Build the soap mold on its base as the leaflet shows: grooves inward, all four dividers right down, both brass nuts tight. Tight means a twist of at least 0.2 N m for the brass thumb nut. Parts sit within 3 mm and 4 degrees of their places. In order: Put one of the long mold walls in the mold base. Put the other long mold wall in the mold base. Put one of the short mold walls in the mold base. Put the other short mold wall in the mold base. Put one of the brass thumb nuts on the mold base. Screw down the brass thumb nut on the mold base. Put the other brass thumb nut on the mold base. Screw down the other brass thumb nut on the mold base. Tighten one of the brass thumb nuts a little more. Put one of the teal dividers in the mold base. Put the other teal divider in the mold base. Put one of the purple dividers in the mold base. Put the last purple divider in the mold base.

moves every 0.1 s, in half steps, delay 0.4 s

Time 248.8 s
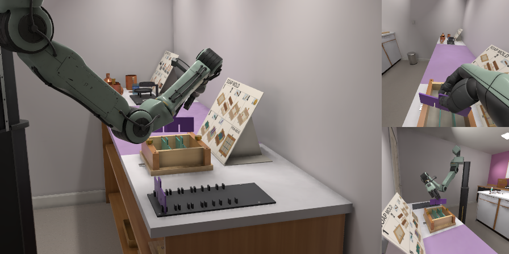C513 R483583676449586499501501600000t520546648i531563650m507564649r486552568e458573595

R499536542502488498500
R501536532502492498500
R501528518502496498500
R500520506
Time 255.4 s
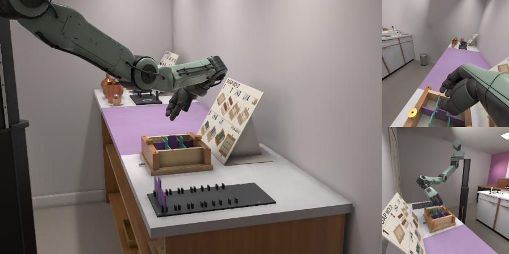C513 R482589695450586494482496598015t519539649i531573650m509573650r487548579e461539608

R500460498e502456502
R500470498e502454502
R500482500e502470504
R500494500
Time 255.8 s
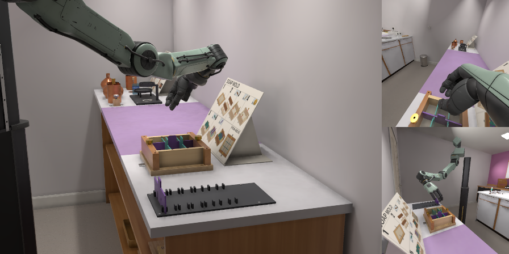C513 R482579695450586495482496598015t519539649i531573650m509573650r487548579e461529608

hold
hold
hold
R498502478502502500500m500499500
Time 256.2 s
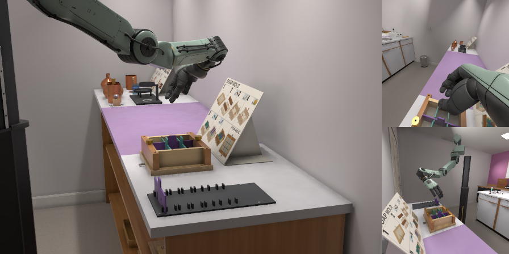C513 R482574695450586494482496598015t519539649i531573650m509573650r487548579e461520608

R497508458504506500500
R496512452508510499500
R496508454512514499500
R496506454512516499500
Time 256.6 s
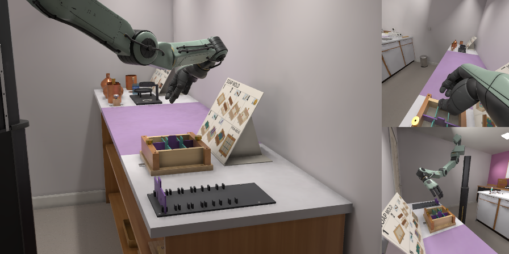C513 R482574695450586495482496598015t519539649i531573650m509573650r487548579e461521608

R497506458512516497500
R497508458512518497500
R494510454514520495500
R494510446515524491500
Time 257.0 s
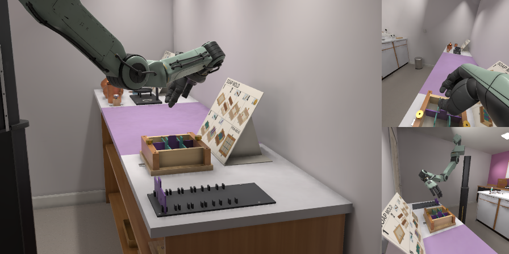C513 R482576685451587505491489599015t519539649i531573650m509573650r487548579e455537596

R493508440515526489500
R493508440515528489500
R491510439515530485500
R491512435513532481500
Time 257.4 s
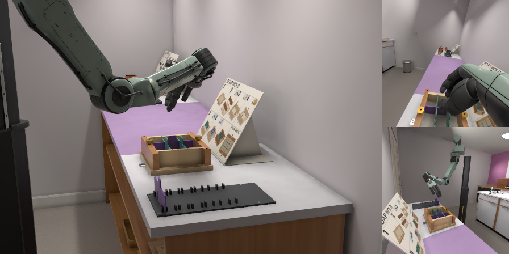C513 R482577676457588521505479598015t519539649i531573650m509573650r487548579e446551583

R491510433510532479500
R489510431508534477500
R488512427504536474500
R488514429500536472500
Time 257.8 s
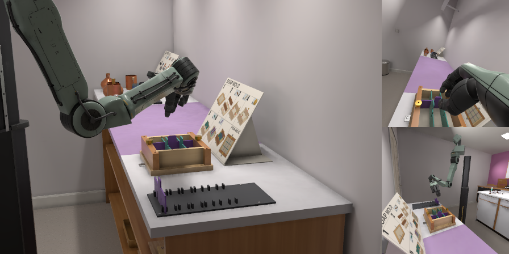C513 R481579663474588539523466591015t519539649i531573650m509573650r487548579e429563566

R489512433496536474500
R489512439490534475500
R491512442488532477500
R494510446486530481500
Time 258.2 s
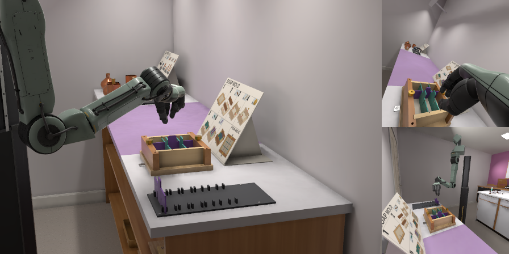C513 R480581648502588547539456581015t519539649i531573650m509573650r487548579e406568550

R494510452485528485500
R495510458483526487500
R495510460483524487500
R497510456481526489500
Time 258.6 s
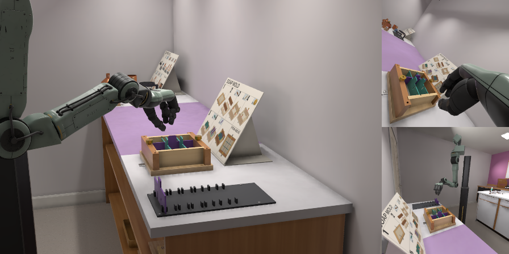C513 R479584634528588537551453573015t519539649i531573650m509573650r487548579e388567536

R496512450476530496500
R498514446474532498500
R499516442472536502500
R501520434469540510500
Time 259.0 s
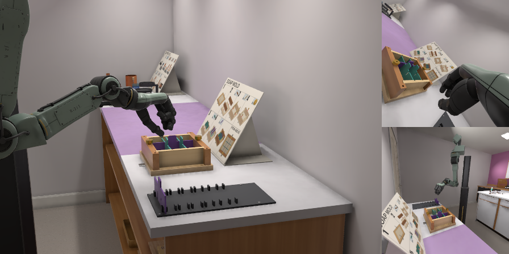C513 R478586623542589519560457567015t519539649i531573650m509573650r487548579e383565527

R500524428469544518500
R502530424474546526500
R504536423480544530500
R503542434488534525500
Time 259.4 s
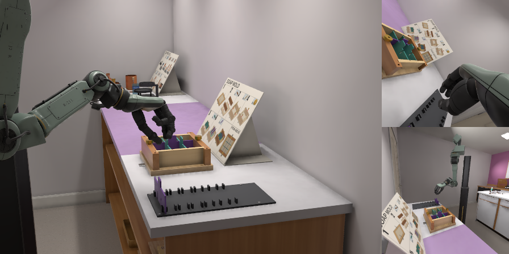C513 R478589610543590491576469557015t519539649i531573650m509573650r487548579e386565523

R502544448493522519500
R499536468497512510500
R499524486
R500512496
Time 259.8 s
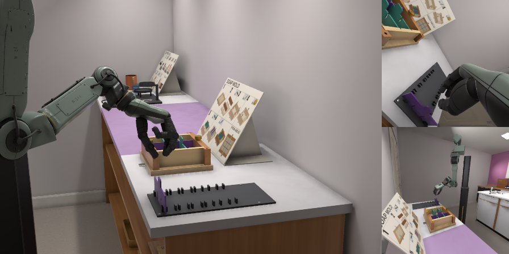C513 R477596592519592467594493533015t519539649i531573650m509573650r487548579e390567530

hold
R500502500
hold
hold
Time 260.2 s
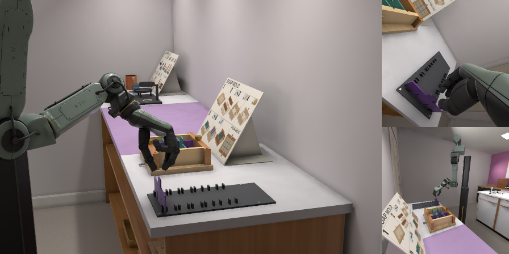C513 R477603586510593464597499526015t519539649i531573650m509573650r487548579e388567531

R500502500
R500512500
R500522500
R500530500
R500534500
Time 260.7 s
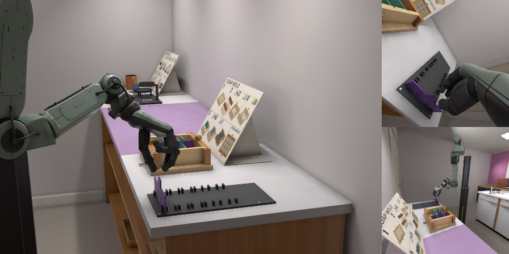C513 R477604586510593464597499526015t519539649i531573650m509573650r487548579e388567531

R500530500
R500522500t500501500i500497500m500498500
R500512500t500505500i500494500m500495500
R500506500i500494500
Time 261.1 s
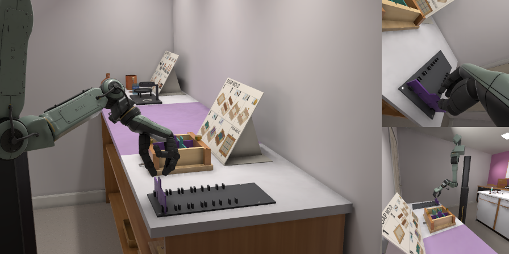C513 R477608586510593463597500525015t519539649i531573650m509573650r487548579e388567530

Rt500505500i500494500m500495500
Rt500504500i500494500m500495500
Rt500504500m500495500
Rt500503499i499497499m499499499
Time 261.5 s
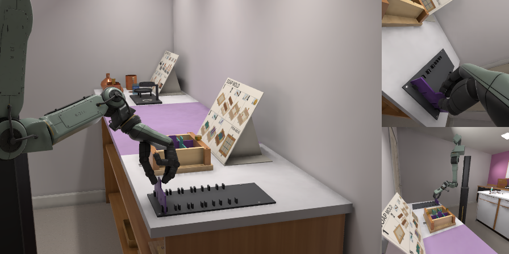C513 R477613586510593463597499526011t519540649i531570650m509570650r487548579e387566530

Rt501511496i498494497m499497497r500501498
Rt502519493i497491496m499493496r500500496
R500498500t503520493i498490496m499492496
R500480500i498489496m499491496r500500497
